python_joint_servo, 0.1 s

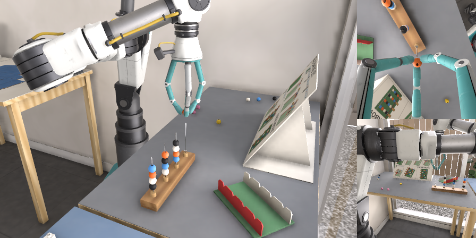R joints 103 99 -71 120 -79 111 98, 322 -433 971, 0 0 -100, -25 97 0, 13, tips 0 -11 199, 12 7 199, -11 7 199. Torso joints 237. Base. Camera 421 -1143 1283, -15 89 -43, 99 16 0
arm.servo_j([1.798, 1.735, -1.233, 2.098, -1.371, 1.936, 1.710])
arm.gripper.move(0.013)
arm.move_thumb(0.000, -0.011, 0.199)
arm.move_index(0.012, 0.007, 0.199)
arm.move_middle(-0.011, 0.007, 0.199)
torso.move(0.237)
base.move(0.000, 0.000, 0.000)

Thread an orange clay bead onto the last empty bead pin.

arm.servo_j([1.785, 1.745, -1.249, 2.107, -1.384, 1.910, 1.704])
arm.gripper.move(0.000)
arm.move_thumb(0.000, -0.002, 0.196)
arm.move_index(-0.003, -0.001, 0.193)
arm.move_middle(0.001, 0.001, 0.194)
